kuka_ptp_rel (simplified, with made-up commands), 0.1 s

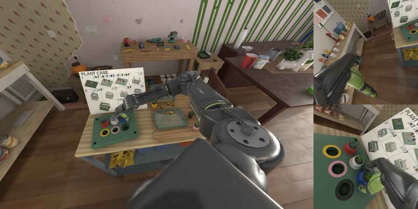R joints 75 39 -102 97 40 -50 65, 534 -130 50, -1 -1 -100, 97 26 -1, 42, tips 16 18 125, 24 76 125, 7 76 125, -10 43 56, -22 41 51. L joints 69 124 -49 132 105 -63 15, 279 426 344, 0 0 -100, -100 0 0, 96, tips 15 12 123, 21 -106 124, 4 -106 125, -13 -107 122, -28 -104 102. Torso joints 458. Base. Head -39 48. Camera 83 -48 626, 53 -42 -74, -63 -78 0

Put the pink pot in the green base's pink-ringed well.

R: GRIP(49.7)
R: SET_ring({ring_x 0.0, ring_y -1.2, ring_z 4.3})
